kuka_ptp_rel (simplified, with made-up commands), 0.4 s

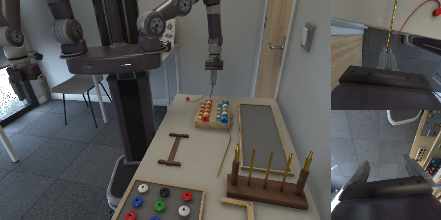R joints 17 2 36 119 0 23 -17, 315 -266 204, 0 0 -100, 0 100 0, 94. L joints 120 66 -13 119 27 19 19, -79 492 51, 21 -6 -98, -24 -97 0, 3. Torso joints 776. Base. Camera 1039 290 519, -87 -6 -49, -3 100 -8

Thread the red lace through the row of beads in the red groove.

L: PTP_REL {A1 -1.15, A2 -0.69, A3 0.59, A4 1.46, A5 2.72, A6 -1.25, A7 -1.67}
L: GRIP(0.0)
